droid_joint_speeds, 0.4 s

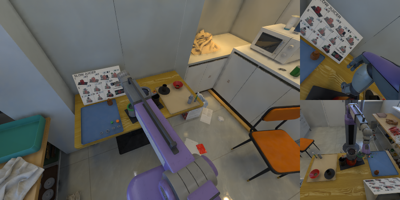R joints -7 89 156 -10 -53 13, 791 83 976, -1 -5 -100, 100 -5 -1, 44, tips 15 16 122, 24 75 123, 6 75 123, -9 31 79, -18 32 71. Torso joints 694. Base. Head -20 49. Camera 30 144 1672, 62 -23 -75, -35 -94 0

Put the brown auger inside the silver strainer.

[-0.17, -0.18, 0.138, 0.11, 0.21, -0.10, 0.63, 0.000, -0.004, 0.000, 0.000, -0.008, 0.000, 0.000, 0.003, 0.000, 0.000, 0.001, -0.001, -0.001, 0.002, -0.002, 0.000, 0.000, 0.000, 0.000, 0.00, 0.00]
